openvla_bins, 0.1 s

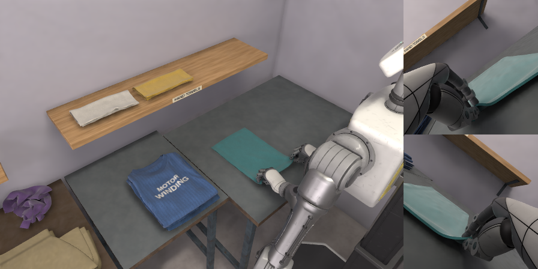R 452 120 1515, -39 35 85, -59 -81 7, 0, tips 19 50 133, 26 63 136, 7 54 133, -11 53 131. L 284 207 1424, -30 30 91, 45 88 -14, 0, tips 18 -47 132, 24 -64 135, 6 -62 135, -11 -57 131. Base. Camera 1139, 0 -74 -67

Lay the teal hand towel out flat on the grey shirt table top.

131 131 126 128 128 128 0 128 128 128 128 128 128 128 128 128 128 128 128 130 131 127 128 128 128 0 128 128 128 128 128 128 128 128 128 128 128 128 128 128 128
